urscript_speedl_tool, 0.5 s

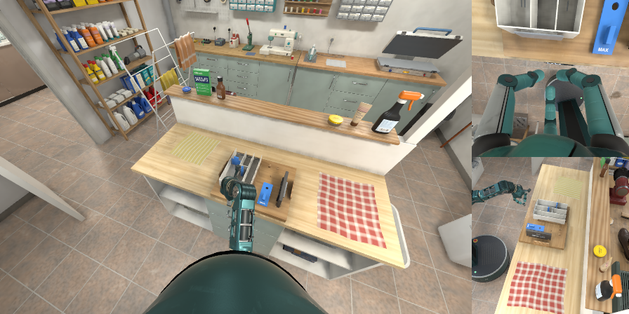R -12 719 404, 4 96 27, 69 17 -70, 25, tips 0 -21 152, 18 10 152, -18 11 152. Base. Camera 870, 0 75 67, 100 0 0

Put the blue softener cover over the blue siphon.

speedl(in_tool([0.000, 0.000, 0.000, 0.00, 0.00, 0.00]), a=5)
rq_move(212)
set_thumb([0.000, 0.000, 0.000])
set_index([0.000, 0.000, 0.000])
set_middle([0.000, 0.000, 0.000])
set_base([0.002, 0.000, -0.003])
